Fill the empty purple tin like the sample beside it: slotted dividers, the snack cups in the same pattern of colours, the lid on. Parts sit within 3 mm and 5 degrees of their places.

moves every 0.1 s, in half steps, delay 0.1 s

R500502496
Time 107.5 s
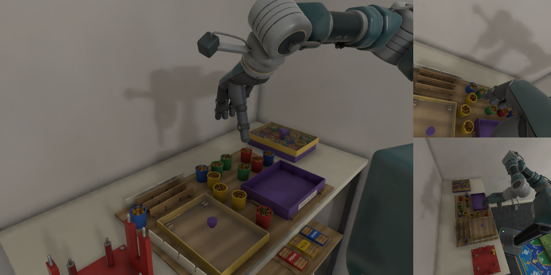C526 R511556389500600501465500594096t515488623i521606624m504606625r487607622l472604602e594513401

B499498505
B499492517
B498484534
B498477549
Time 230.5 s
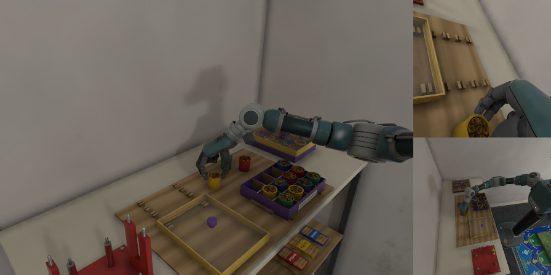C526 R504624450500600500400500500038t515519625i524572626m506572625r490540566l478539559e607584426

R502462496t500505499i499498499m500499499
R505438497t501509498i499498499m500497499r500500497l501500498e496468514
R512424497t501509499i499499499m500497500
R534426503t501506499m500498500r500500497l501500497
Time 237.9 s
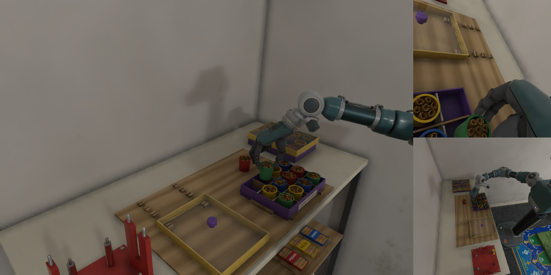C526 R545614450500600500400500500036t515521624i524571626m506571625r490542558l478541552e647576426

hold
R500502496500500500500
R498518497495500499500
R496536498492500498500
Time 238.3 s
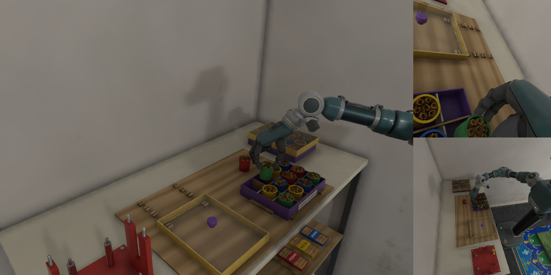C526 R545614450500600499400500500036t515521624i524571626m506571625r490542557l478541552e647576426

R496544498
R498538497t500506499i500497499m500498499r500501500
R501524495t500502500i500499500m500499500r500501500
R502512496t500499500i500501500m500501500r500499500
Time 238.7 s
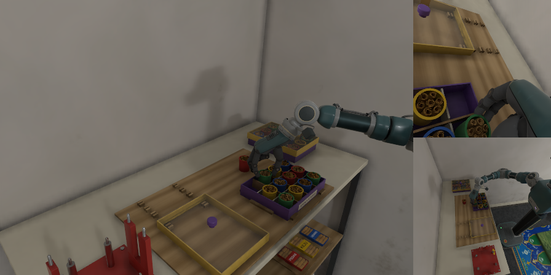C526 R544622450501600496400501500036t515520624i524571626m506571625r490542557l478541552e646579426

R501504497t500498500i500502500m500501500r500499500
Rt500498500i500502500m500502500
Rt500498500i500503500m500503500
Rt500495500i500507500m500506500r500500501l500499501
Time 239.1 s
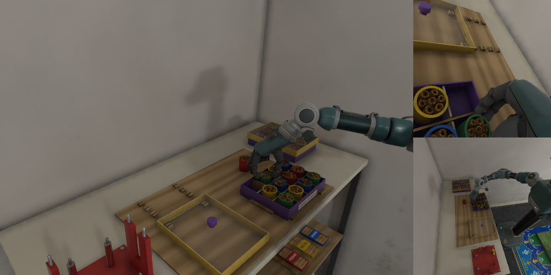C526 R544623450501600496400501500040t515518625i524573626m506573625r490541557l478541552e646580425

Rt500495500i500507500m500507500r500499504l501498503
R501498497t500501500i500501500m500501500l501498503
R498480504t500498500i500502500m500503500r500498503l501499505
R492456514r500499503
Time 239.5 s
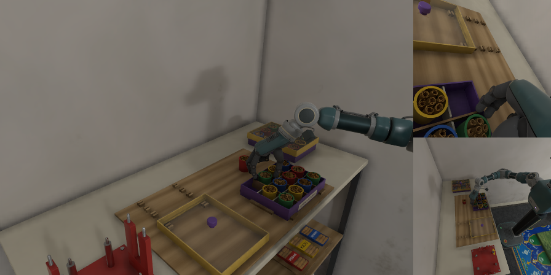C526 R544623450501600496400501500048t515515625i524579626m506578625r490540561l479539555e646580425

R479452543503500501500l500500503e457484518
R465468576r500500502l500500502
R456488595504500500500r500500502l500500502
R456500595504500500500
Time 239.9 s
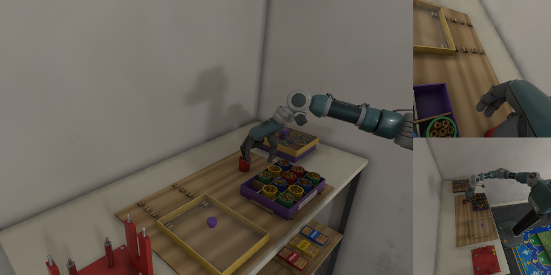C526 R539615462500600497400500500053t515513625i524580626m506581625r490539564l479539558e639577428

R467510575r500501501
R478516550r500501501
R491516524504500500500
R497506506
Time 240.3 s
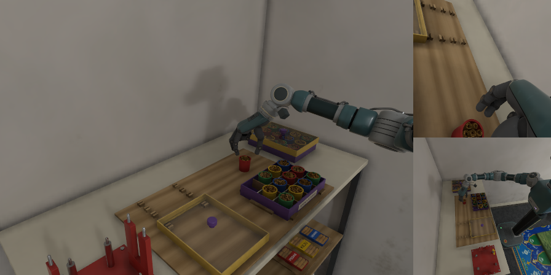C526 R532617477500600499400500500053t515513625i524580626m506581625r490540565l479539560e623577430

hold
R500500496
hold
R501516497
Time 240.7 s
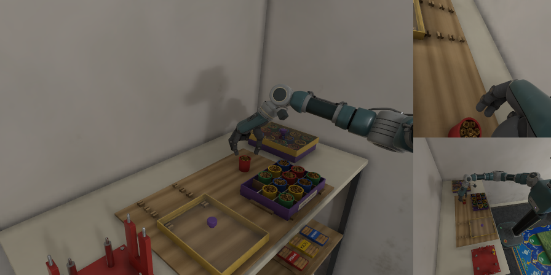C526 R532617478500600500400500500053t515513625i524580626m506581625r490540566l479539560e622577430

R501534497t500502500i500498500m500498500
R501536495t500505500i500495500m500495500
R501524495i500495500
R502510496t500505500i500494500m500495500
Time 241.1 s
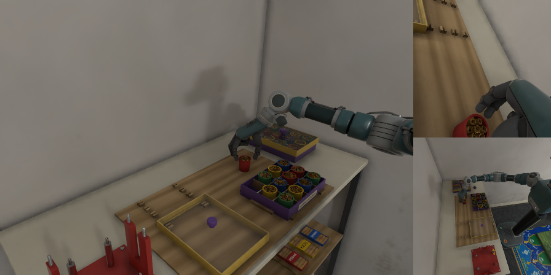C526 R532623478500600500400500500047t515516625i524577626m506578625r490540566l479539560e621579429

Rt500504500i500494500m500495500
Rt500504500i500494500m500495500
R500498496t500504500i500494500m500495500
R500480496t500500499i500499500m500495500
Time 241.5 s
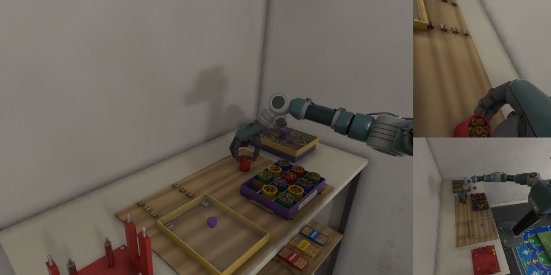C526 R532624478500600500400500500038t515519625i524571626m506572625r490540566l479539560e622580429

R501458495t500504499i500497499m500499499
R501430490t501509499i499496499m500498499r500500498l500500498
R502416480t501510499r500500497l501500497
R504428447i499496499
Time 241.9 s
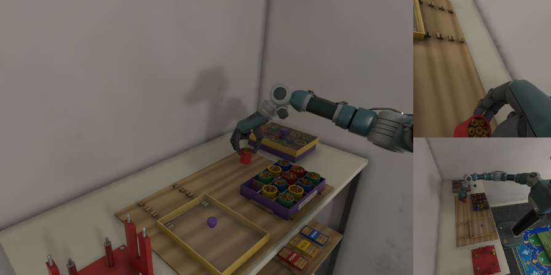C526 R532614477500600500400500500036t515520624i524570626m506571625r491540565l479539559e622577430

R508454410m500497499r500500497l501500497e542488501
R509480381i500495499r500500497
R511494371l500500498
R508512382498500501500r499500497l500500498
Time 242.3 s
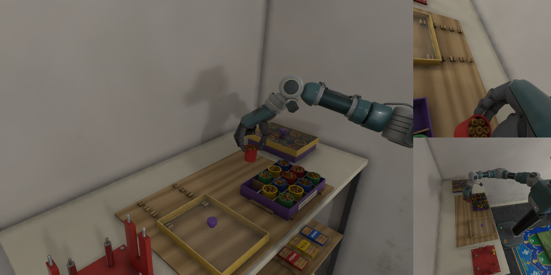C526 R534605459500600501400500500036t515520625i524570626m506571625r491540561l479539555e631574430

R506524404
R506538434
R503546461i499495499r500501499l500501499
R501536481
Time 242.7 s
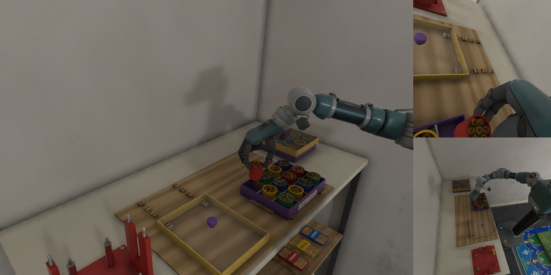C526 R536611442500600500400500500035t515520625i524570626m506571625r490540559l479539554e639577428

R499516491
Rr500502499l500501499
hold
hold
R498514497502500496500
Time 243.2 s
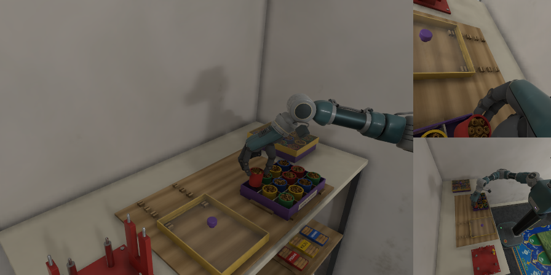C526 R536614441500600500400500500035t515520625i524570626m506571625r490542557l478541552e640578427

R494532497504500491500
R493542495502500492500
R497542495t501507499i499496499
R502530496t500503500i500498500m500499500
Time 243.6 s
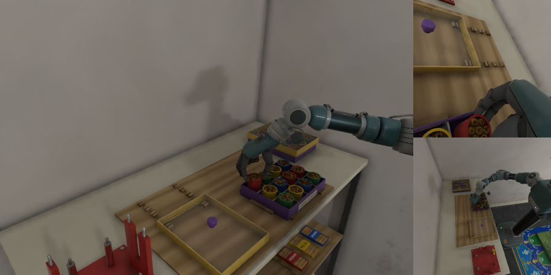C526 R535620441504600501400504500035t515520625i524570626m506571625r490542557l478541552e638580427

R502516496t500499500i500501500m500501500
Rt500499500
Rt500498500i500502500m500502500
Rt500498500i500503500m500503500
